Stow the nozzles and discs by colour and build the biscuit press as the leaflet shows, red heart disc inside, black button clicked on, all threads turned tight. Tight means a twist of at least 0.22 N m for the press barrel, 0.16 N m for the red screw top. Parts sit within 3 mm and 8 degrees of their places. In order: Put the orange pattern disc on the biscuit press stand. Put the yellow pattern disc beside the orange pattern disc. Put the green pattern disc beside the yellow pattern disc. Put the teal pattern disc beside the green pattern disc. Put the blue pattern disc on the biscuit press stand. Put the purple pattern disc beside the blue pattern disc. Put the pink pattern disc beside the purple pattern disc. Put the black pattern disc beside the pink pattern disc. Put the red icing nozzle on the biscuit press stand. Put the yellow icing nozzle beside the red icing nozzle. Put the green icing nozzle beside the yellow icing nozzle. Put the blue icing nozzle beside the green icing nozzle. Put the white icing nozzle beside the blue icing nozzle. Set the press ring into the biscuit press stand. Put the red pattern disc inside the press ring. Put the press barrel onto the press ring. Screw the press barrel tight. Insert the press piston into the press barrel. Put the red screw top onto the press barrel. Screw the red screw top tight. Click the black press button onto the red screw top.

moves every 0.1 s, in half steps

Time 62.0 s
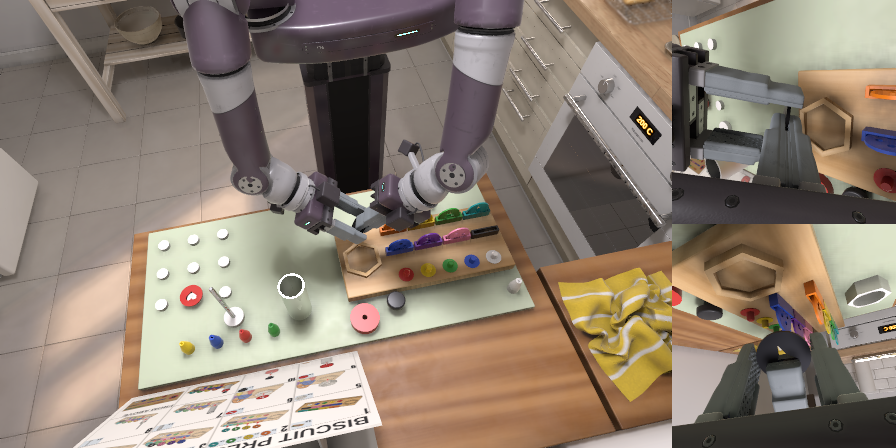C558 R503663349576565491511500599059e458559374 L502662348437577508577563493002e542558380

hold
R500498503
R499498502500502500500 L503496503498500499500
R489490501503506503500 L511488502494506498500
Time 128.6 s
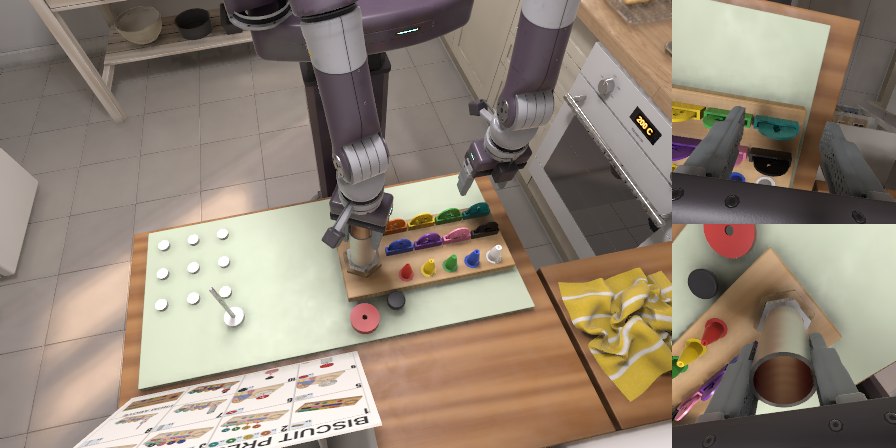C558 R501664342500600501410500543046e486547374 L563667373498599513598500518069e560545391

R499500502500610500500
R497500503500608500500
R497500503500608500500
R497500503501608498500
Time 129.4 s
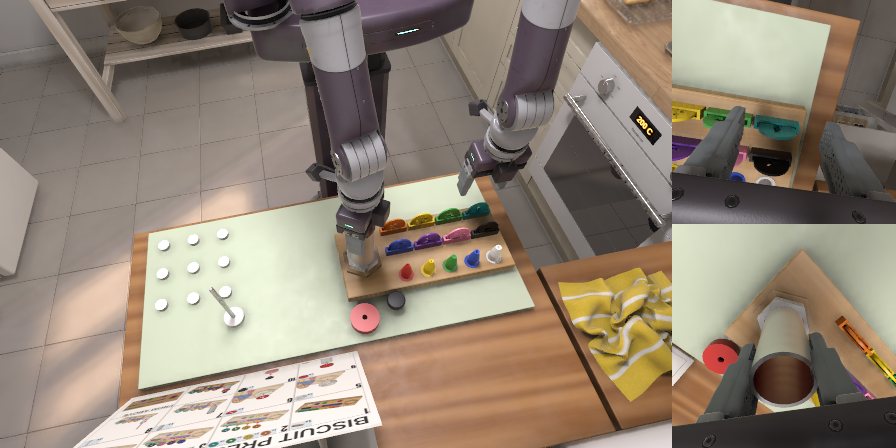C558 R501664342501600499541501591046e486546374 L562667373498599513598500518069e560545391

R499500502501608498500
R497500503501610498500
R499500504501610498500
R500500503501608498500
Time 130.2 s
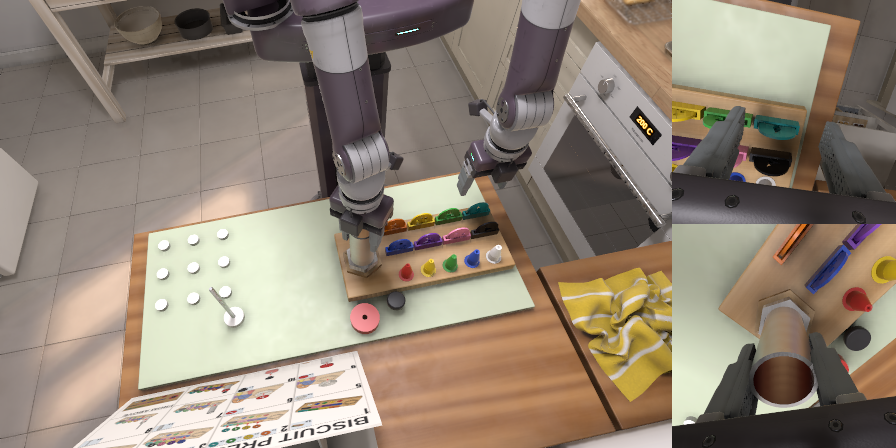C558 R501664342500600499583500444046e487546374 L562667373498599513598500518069e560545391

R499500504500608500500
R499500504500608500500
R499500504500608500500
R499500504501608498500
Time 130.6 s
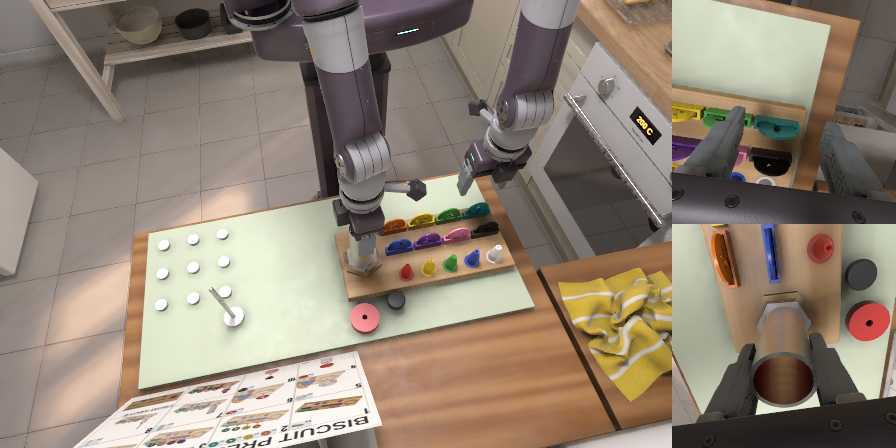C558 R501664342499600500515500401046e487546374 L562667373498599513598500518069e560545391

R499500504501610498500
R500500503500608500500
R500500503500608500500
R500500503500602500500
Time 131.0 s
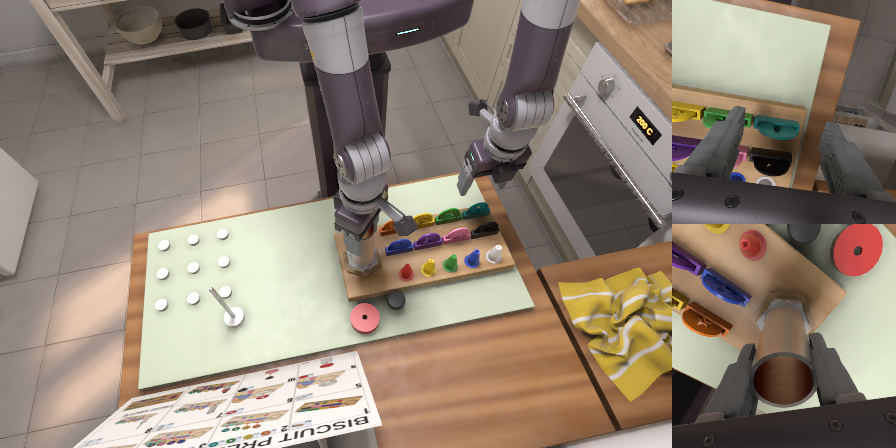C558 R501664342499600500446500416046e487547374 L562667373498599513598500518069e560545391

R499500502500562500500
R499500502500522500500
hold
hold
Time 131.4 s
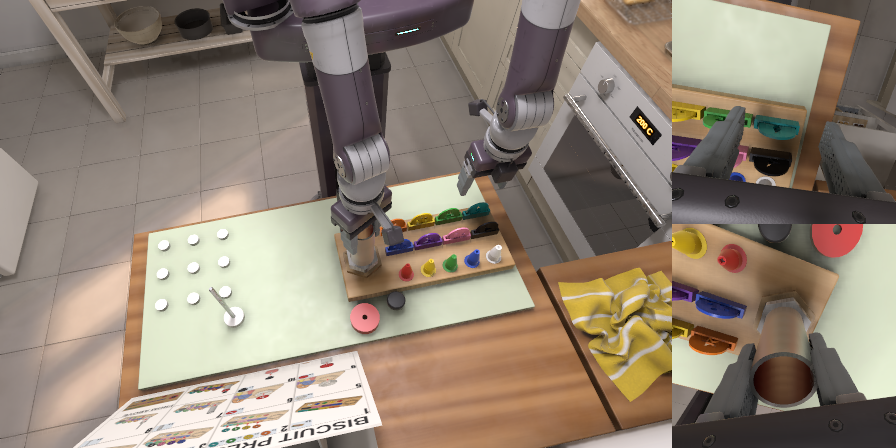C558 R501665342499600501424500435046e487547374 L562667373498599513598500518069e560545391

R500500503500498500511
hold
hold
hold
R499498502500492500500
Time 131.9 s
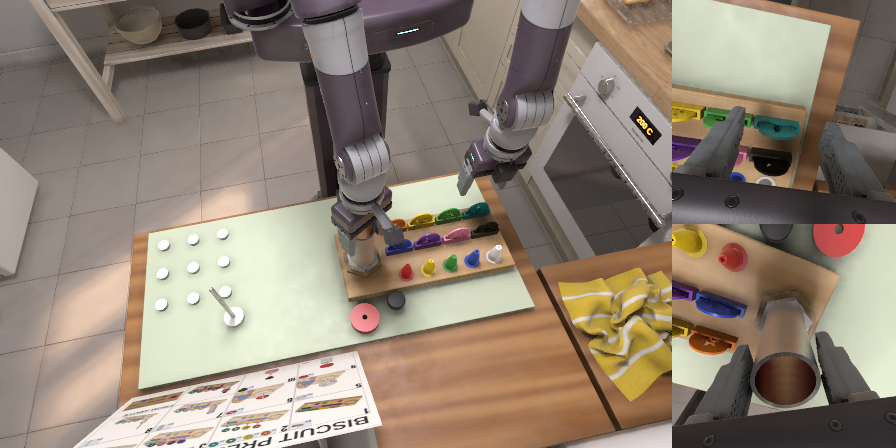C558 R501665342499600501425500434057e487547374 L562667373498599513598500518069e560545391

R499498502500454500500
R499498502500414500500
R499498502500396500500
R499498502500392500500
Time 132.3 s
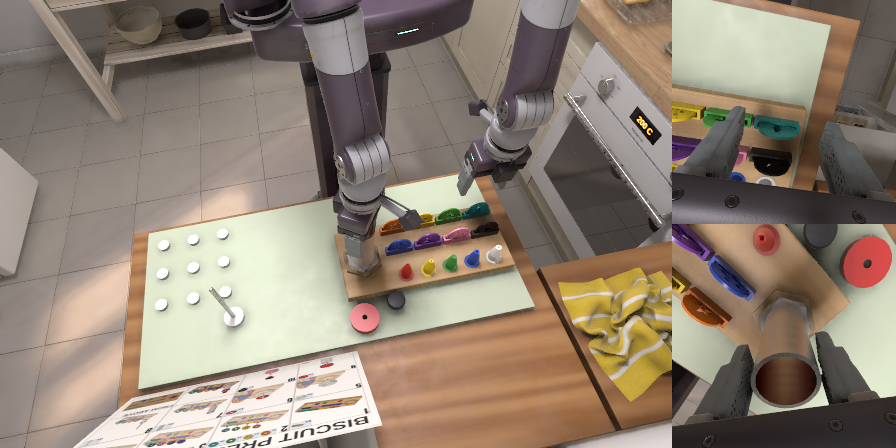C558 R501665342499600501469500405057e487547374 L562667373498599513598500518069e560545391

R500498500498390499500
R500498500498392499500
R499498502499392502500
R497498503499392502500
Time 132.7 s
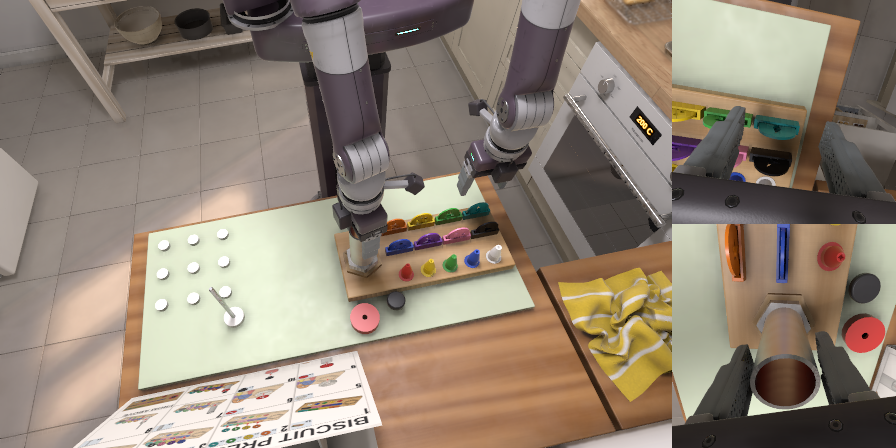C558 R501665342499600499549500413057e487547374 L562667373498599513598500518069e560545391

R499498502500392500500
R499498502500392500500
R500498503499392502500
R500498503499392502500
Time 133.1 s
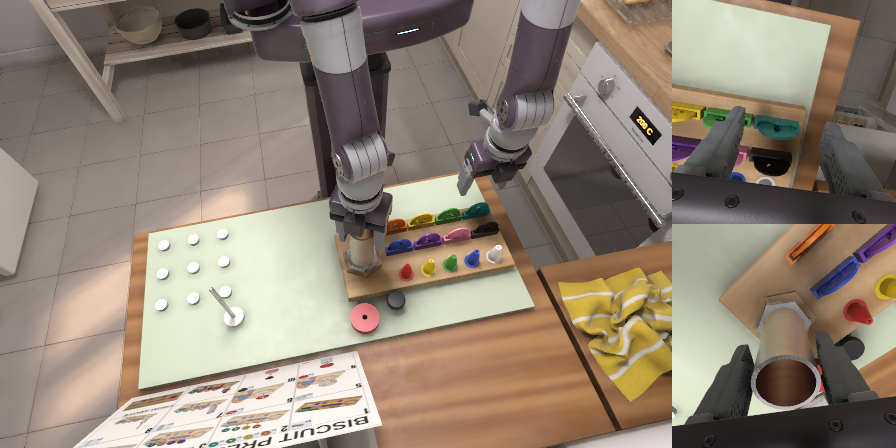C558 R501665342500600499597500476057e487546374 L562667373498599513598500518069e560545391

R499498502500392500500
R499500502502392501500
R499500502499392502500
R500498503499392502500
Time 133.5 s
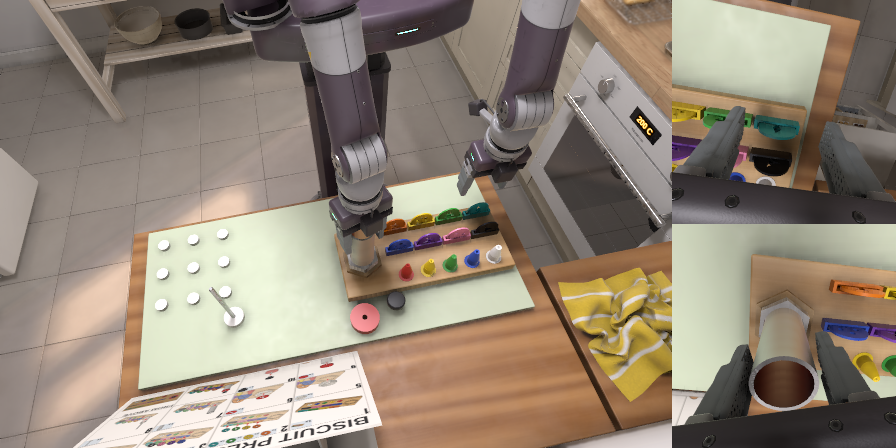C558 R501665342501600499589500546057e486547374 L562667373498599513598500518069e560545391

R500498503500392500500
R499498502500390500500
R499498502499392502500
R499498502499392502500
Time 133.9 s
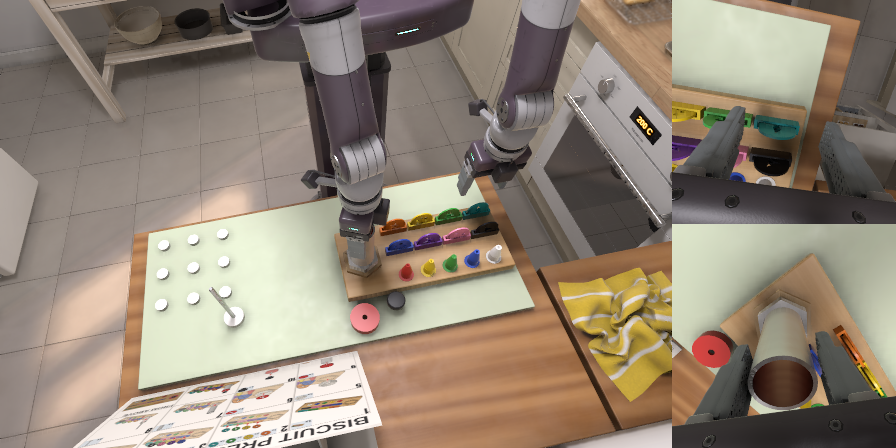C558 R501665342501600500516500599057e486547374 L562667373498599513598500518069e560545391

R499498502500392500500
R497498503500392500500
R499498502499392502500
R500498503499392502500
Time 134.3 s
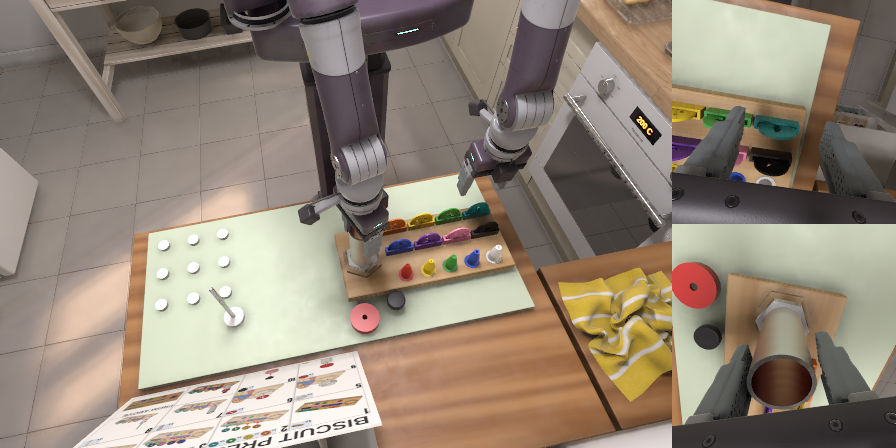C558 R501665342500600501439500579057e486547374 L562667373498599513598500518069e560545391

R500498503500392500500
R499498502500392500500
R499498502500390500500
R499500502500398500500
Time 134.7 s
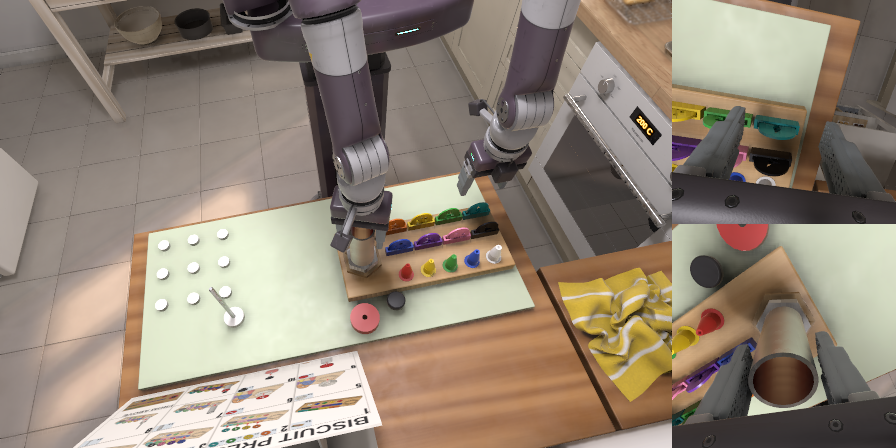C558 R501665342500600501400499509057e487547374 L562667373498599513598500518069e560545391

R499500502498438499500
R497498503498480499500
hold
R500498503500500500484
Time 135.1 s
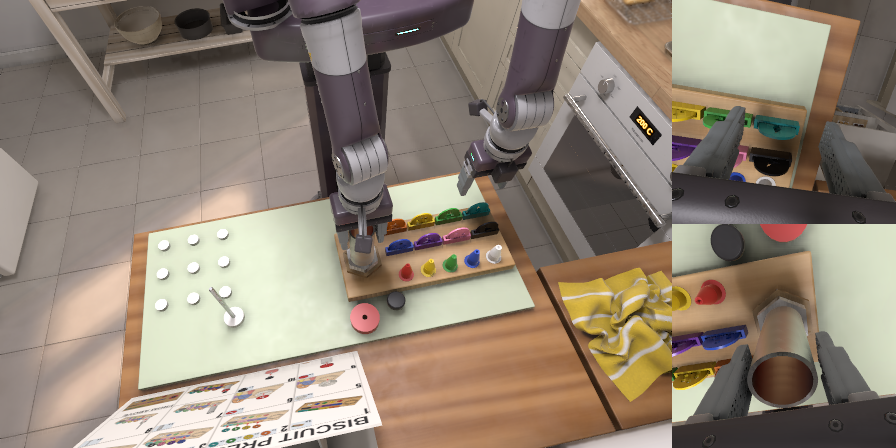C558 R501665342500600501402500481057e486547374 L562667373498599513598500518069e560545391

hold
hold
hold
R499498502500508500500
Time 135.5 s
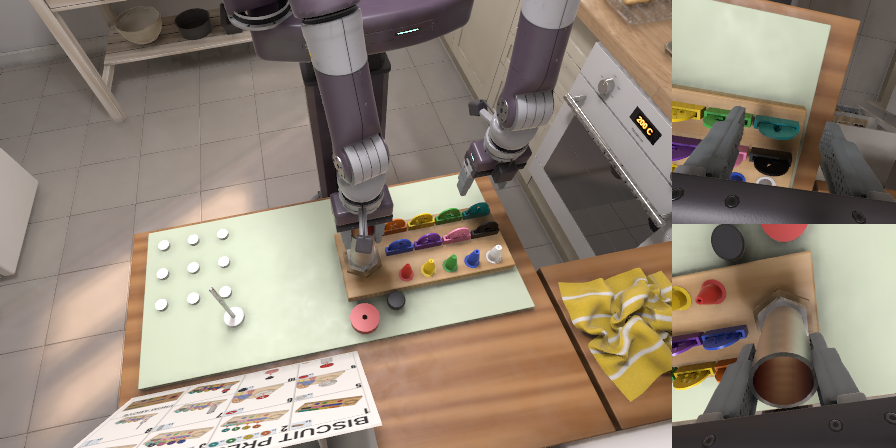C558 R501665342500600501402500480047e487547374 L562667373498599513598500518069e560545391

R499500502500546500494
R499500502500586500500
R499500502500606500500
R499500502500608500500
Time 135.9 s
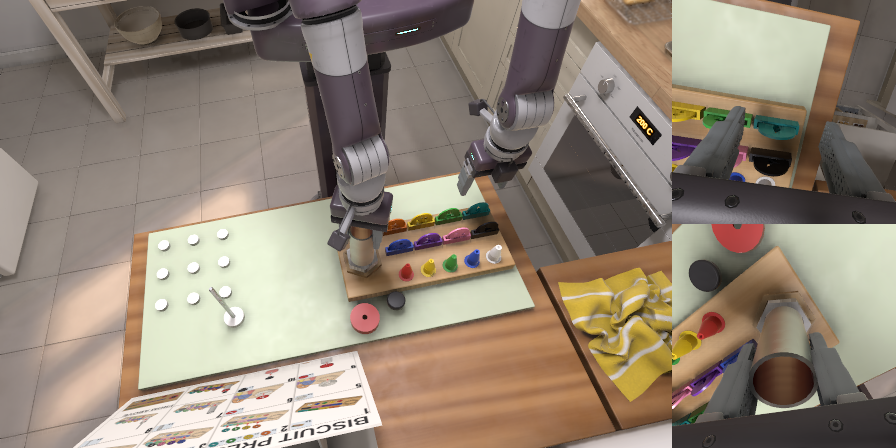C558 R501665342500600501406500534047e486547374 L563667373498599513598500518069e560545391

R499500502500608500500
R497500503500608500500
R497500503501608498500
R497500503501610498500
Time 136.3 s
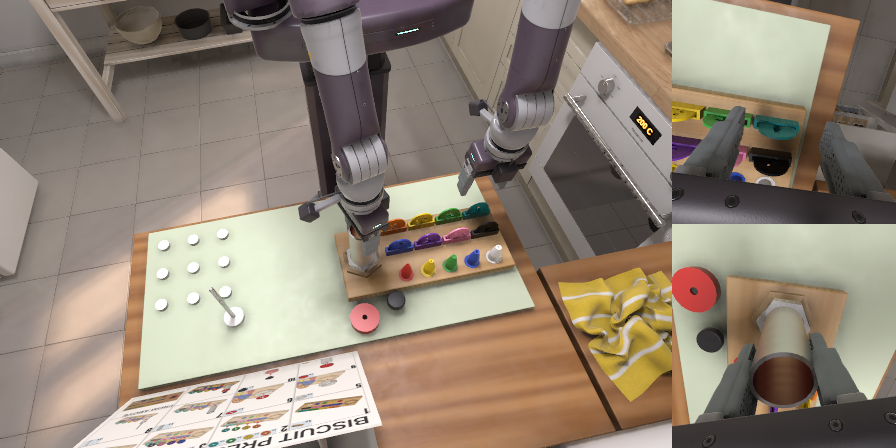C558 R502665342501600500452500588047e486547374 L563667373498599513598500518069e560545391

R497500503500608500500
R497500503500608500500
R497500503501608498500
R497500503501608498500
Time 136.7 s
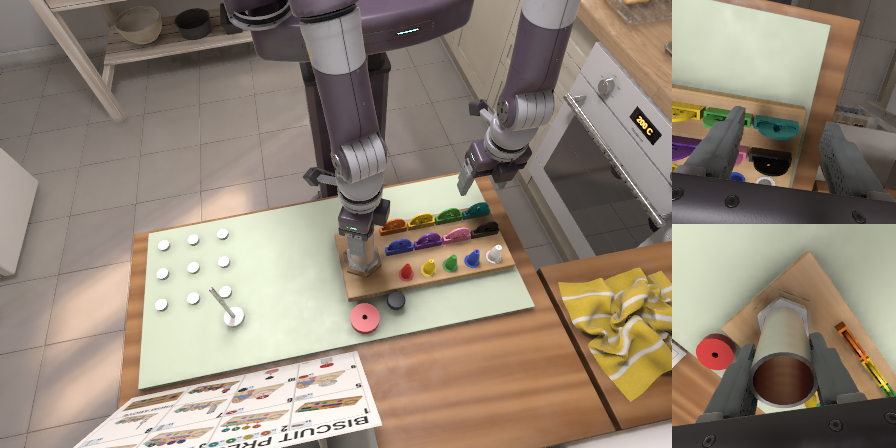C558 R501665342501600499541500591047e486547374 L563667373498599513598500518069e560545391

R497500503503608500500
R499500502503610500500
R499500504501610498500
R499500504500608500500
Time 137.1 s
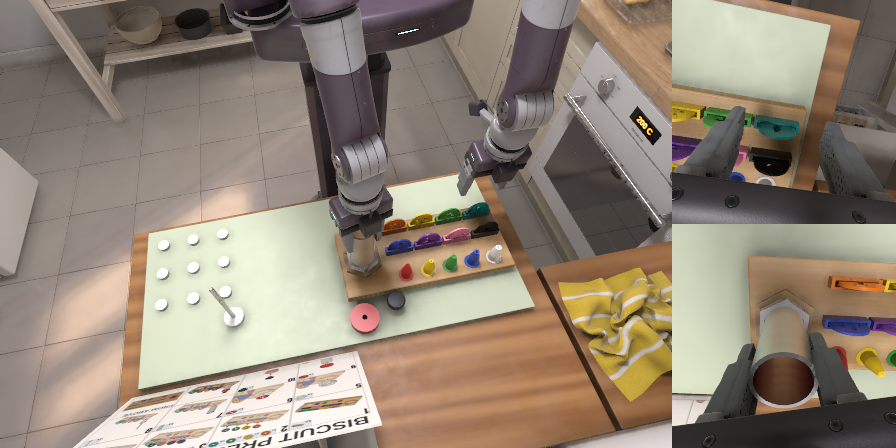C558 R501665342500600499595500531047e486547374 L562667373498599513598500518069e560545391

R499500504500608500500
R499500502501608498500
R497500503501608498500
R499500504501608498500
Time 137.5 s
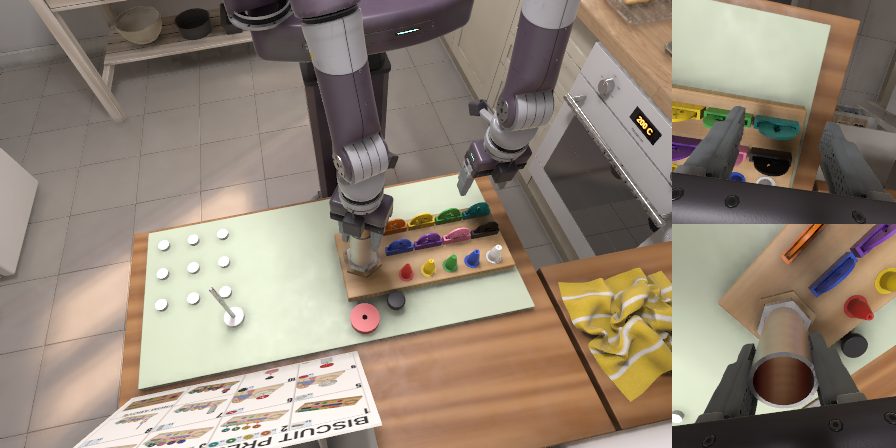C558 R501665342500600499588500452047e487547374 L562667373498599513598500518069e560545391

R499500504500610500500
R500500503500604500500
R500500503500582500500
R500500503500558500500
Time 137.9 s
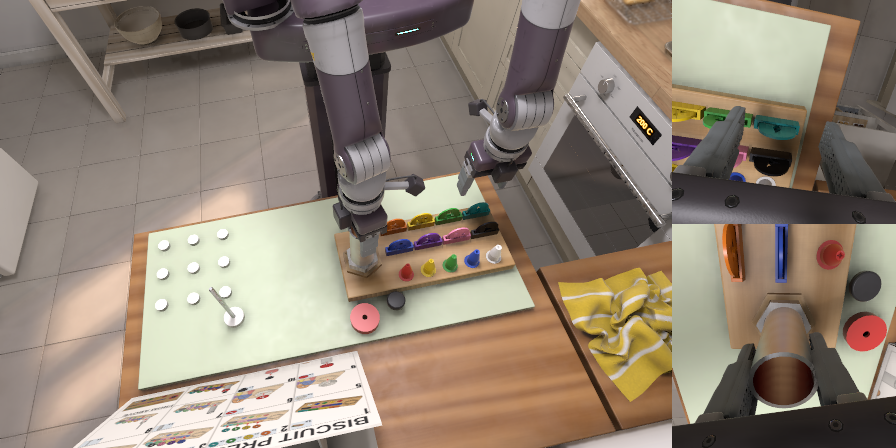C558 R501665342499600499532500405047e487547374 L562667373498599513598500518069e560545391

R497500503500548500500
R497500503501546498500
R500500503500546500500
R500500503500546500500
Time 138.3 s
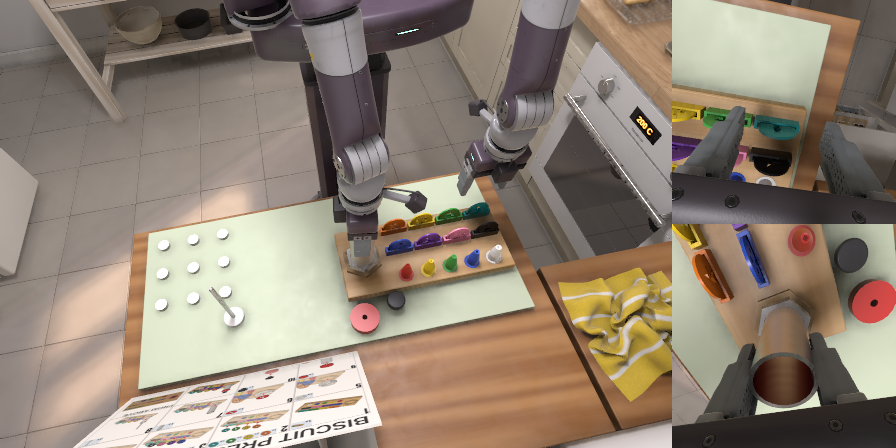C558 R501665342499600500497500400047e487547374 L562667373498599513598500518069e560545391

R500500503500546500500
R500500503500546500500
R500500503500546500500
R500500503500546500500
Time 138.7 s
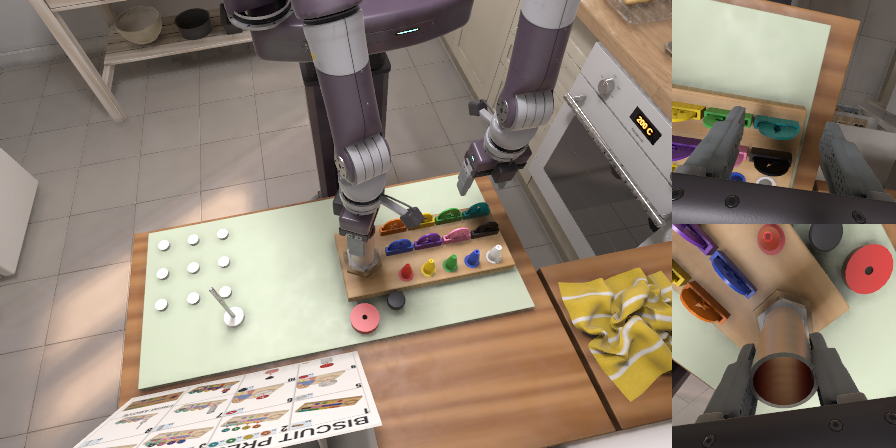C558 R501665342499600500462500407047e487547374 L562667373498599513598500518069e560545391

R500500503500546500500e502498491 Le499502502
R500500503500544500500
R499500502501546498500
R499498502500494500500 L499498502
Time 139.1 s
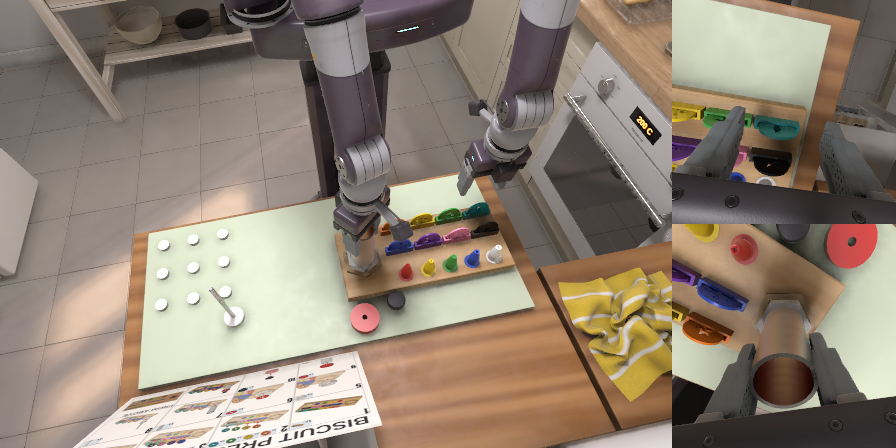C558 R501665342499600501437500422047e487547373 L562667373498599513598500518069e560545391

hold
hold
hold
hold
R500498503500504500500
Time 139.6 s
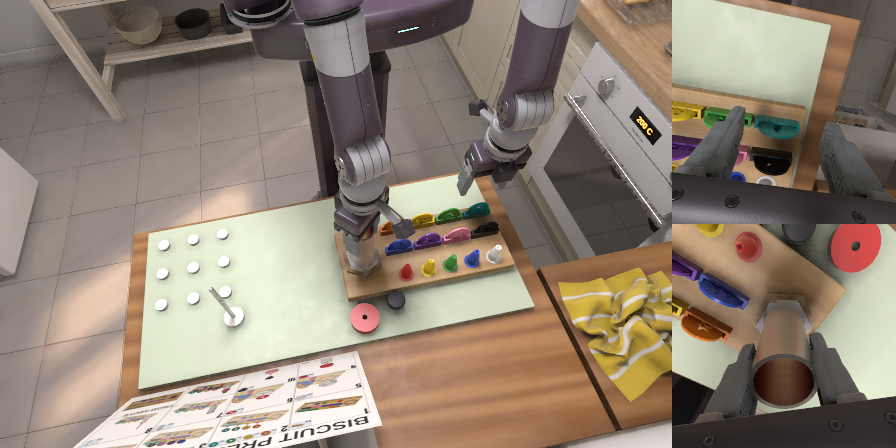C558 R501665342499600501441500419047e487547373 L562667373498599513598500518069e560545391

R500498503500512500500
R499500502500516500500
R499500502500516500500
hold
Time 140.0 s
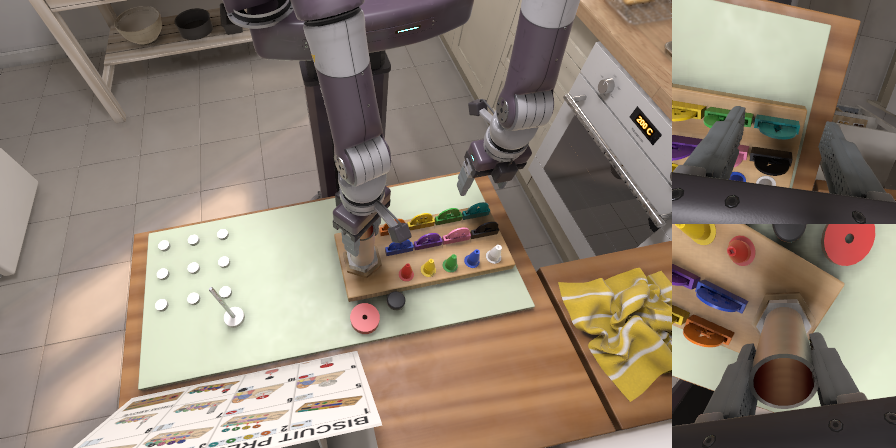C558 R501665342499600501434500425047e487547373 L562667373498599513598500518069e560545391

hold
R500498503498504499500
hold
hold
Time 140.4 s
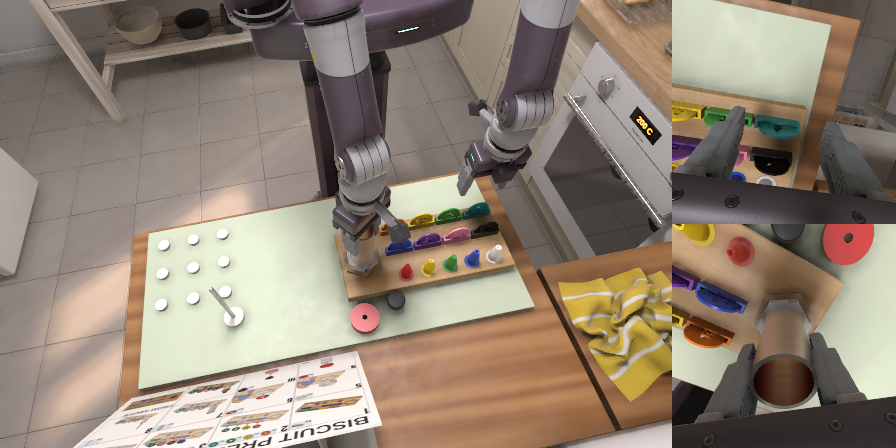C558 R501665342499600500433500425047e487547373 L562667373498599513598500518069e560545391

R499500502500502500514 L500498503
hold
hold
hold
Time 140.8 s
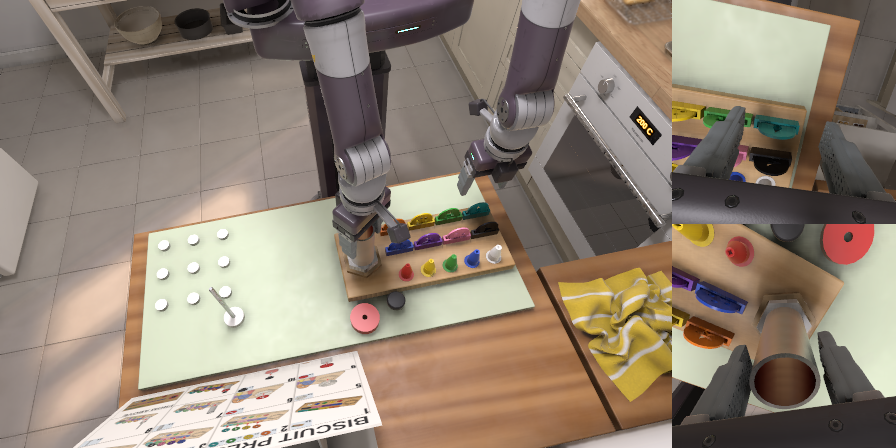C558 R501665342499600501433500426061e487547373 L562667373498599513598500518069e560545391

R499494502
R500476503
R500456503
R499438502
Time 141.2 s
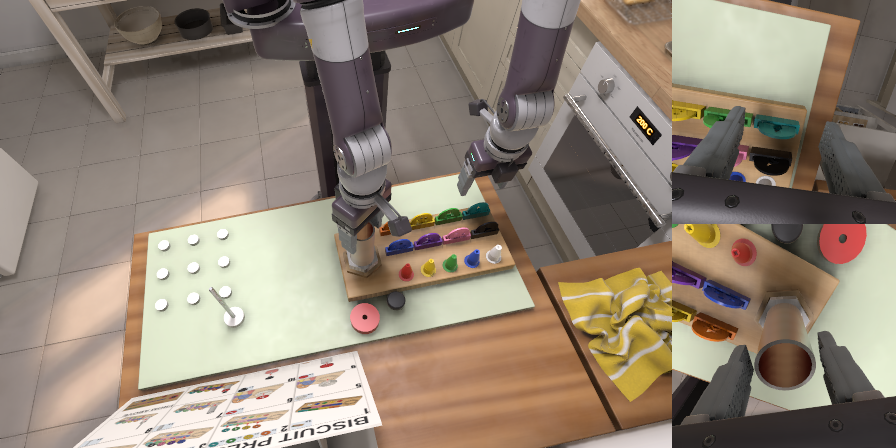C558 R501659342499600500433499426061e487543375 L562667373498599513598500518069e560545391

R499426502
R493422499
R484424497
R469432490502492501500
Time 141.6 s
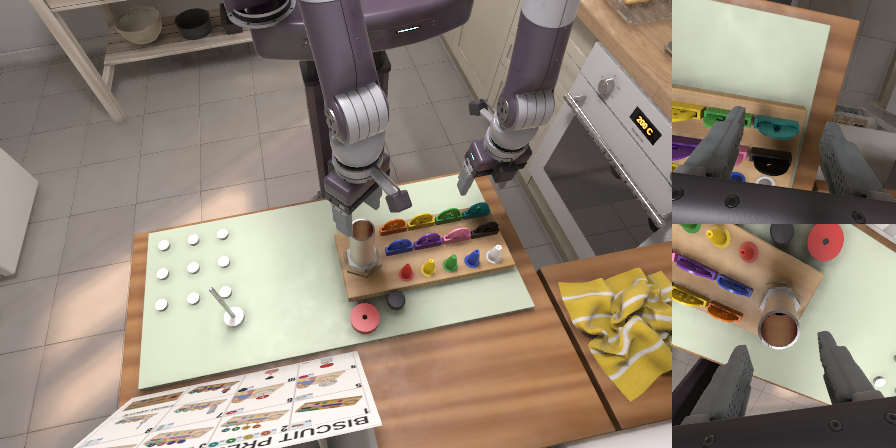C558 R499643341499600500433499426061e483532380 L563667373498599513598500518069e560545391

R455444482502480501471
R431462473500460500500
R409478462500444500500
R397494457502434501500
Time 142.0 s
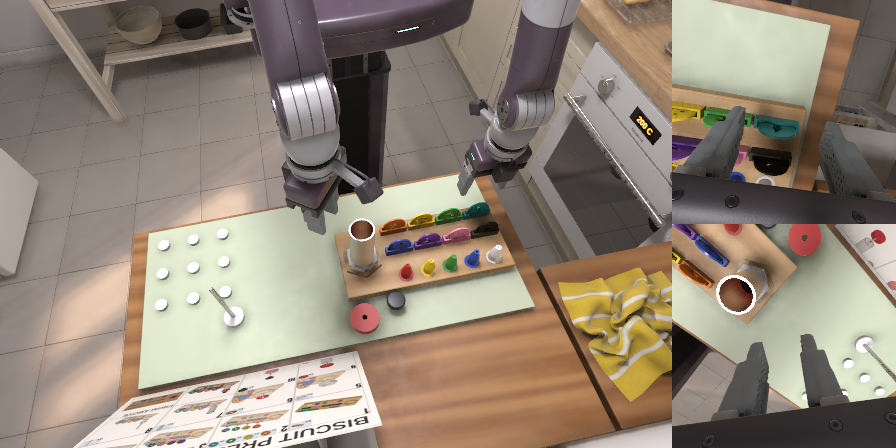C558 R483636334500600500461500408032e474527381 L562667373498599513598500518069e560545391

R392506454500428503500
R392514454499428502500
R393518456500428500500
R393524456499428502500
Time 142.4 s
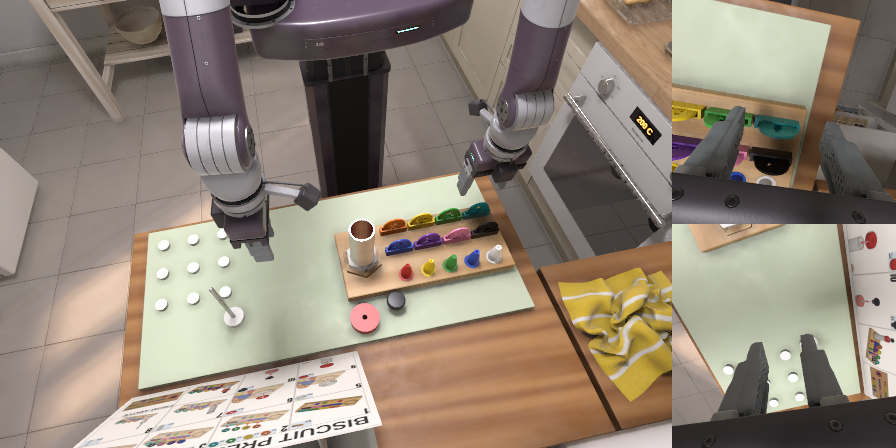C558 R460639324500600501515501401032e461531374 L562667373498599513598500518069e560545391

R395528457499428502500
R400528457499432502500
R411528463499438502500
R441530476499454502500
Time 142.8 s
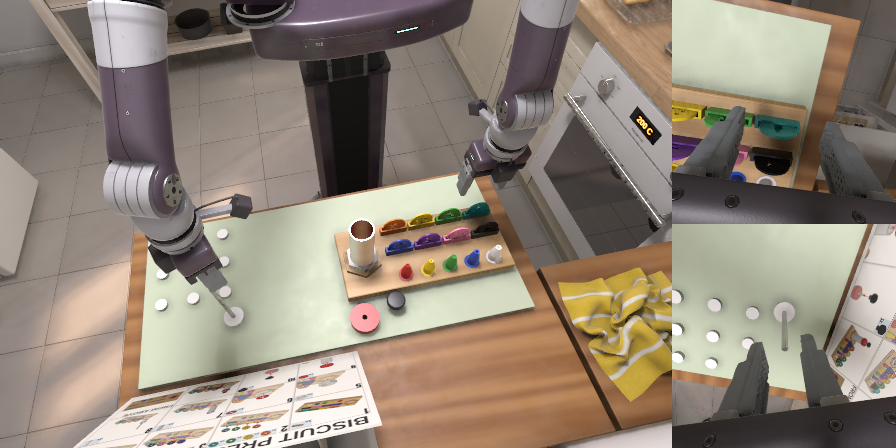C558 R440645316501600501559500419032e449541368 L562667373498599513598500518069e560545391

R472528489499472502500
R491516498499486502500
hold
hold
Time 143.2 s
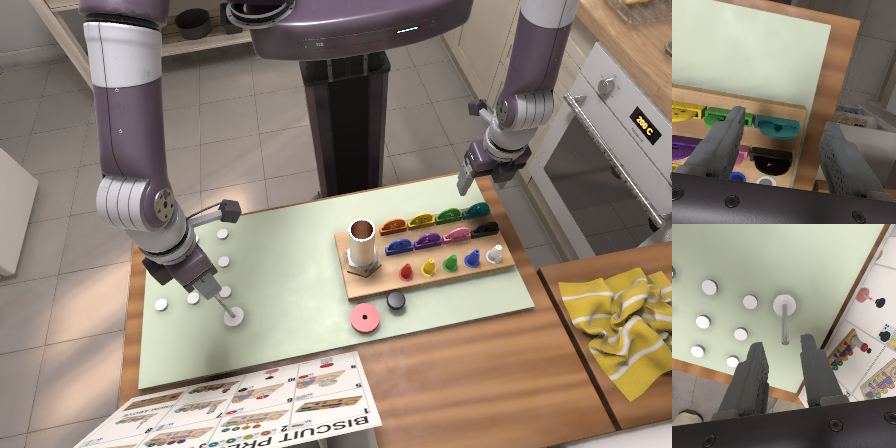C558 R438649315501600501567500425032e446545366 L562667373498599513598500518069e560545391

hold
hold
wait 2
R503498503
hold
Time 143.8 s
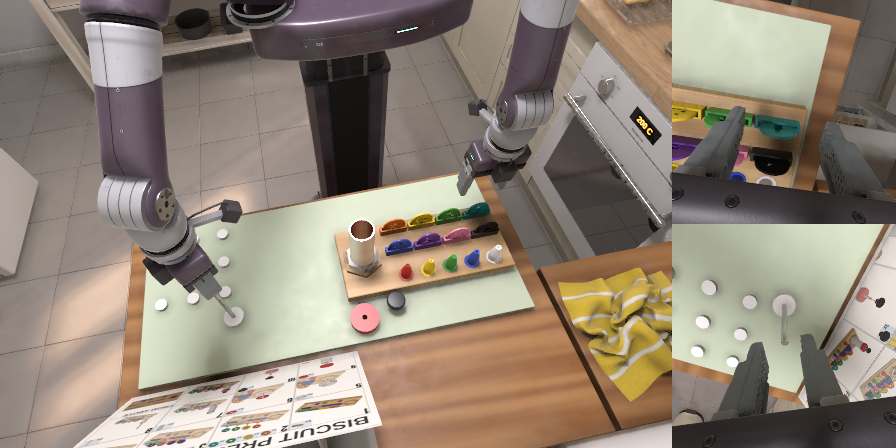C558 R438649315500600500566500425032e447545366 L562667373498599513598500518069e560545391

hold
hold
R500512503
R500526503
R500540503
